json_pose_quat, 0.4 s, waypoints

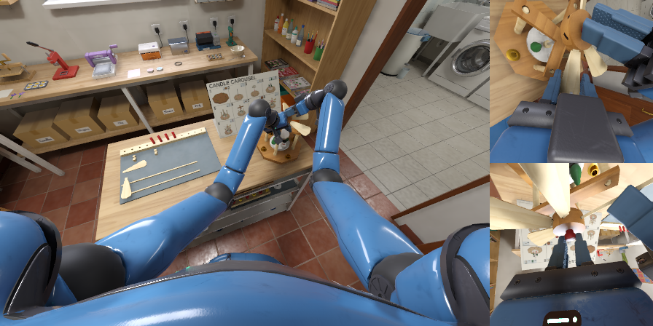R 734 -175 1016, 42 54 -73, -79 61 0, 18. L 649 -159 986, 38 -55 -74, -13 -82 55, 39. Base. Camera 103 2 1498, 58 2 -82, 3 -100 0
{"right": {"position": [0.734, -0.175, 1.016], "rotation": [0.330, -0.408, 0.835, 0.163], "gripper": 0.018}, "left": {"position": [0.649, -0.159, 0.986], "rotation": [0.296, 0.933, -0.003, 0.202], "gripper": 0.039}, "base": [0.000, 0.000, 0.000]}

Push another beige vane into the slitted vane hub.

{"right": {"rotation": [0.330, -0.407, 0.836, 0.163], "gripper": 0.033}, "left": {"position": [0.650, -0.159, 0.986], "rotation": [0.296, 0.933, -0.002, 0.203], "gripper": 0.054}}
